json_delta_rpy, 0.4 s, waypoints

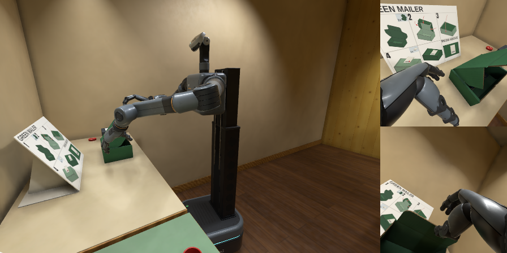R 523 -64 284, 79 10 -61, 61 3 79, 41, tips 17 18 124, 26 75 125, 6 75 124, -15 75 121. L 581 154 140, -26 -57 -78, -96 9 25, 96, tips 17 11 122, 29 -104 124, 6 -105 125, -18 -105 121. Base. Camera 493 1060 440, -30 -92 -25, -95 31 -1

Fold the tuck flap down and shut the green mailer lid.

{"right": {"position": {"x": 0.1, "y": 30.6, "z": 7.9}, "rotation": {"roll": -1.7, "pitch": -4.6, "yaw": 4.6}, "grip": 0.43, "thumb": {"thumb_x": -0.1, "thumb_y": -0.2, "thumb_z": 0.0}, "index": {"index_x": 0.1, "index_y": 0.6, "index_z": -0.7}, "middle": {"middle_x": 0.0, "middle_y": -0.1, "middle_z": 0.3}, "ring": {"ring_x": -0.1, "ring_y": -0.9, "ring_z": 0.3}}, "left": {"position": {"x": 44.7, "y": -18.8, "z": -24.6}, "rotation": {"roll": -0.9, "pitch": 5.7, "yaw": -10.5}, "thumb": {"thumb_x": 0.1, "thumb_y": 0.3, "thumb_z": 0.5}, "index": {"index_x": -0.4, "index_y": 0.0, "index_z": 0.0}, "middle": {"middle_x": 0.0, "middle_y": -0.1, "middle_z": 0.0}, "ring": {"ring_x": -0.3, "ring_y": -0.2, "ring_z": 0.0}}}
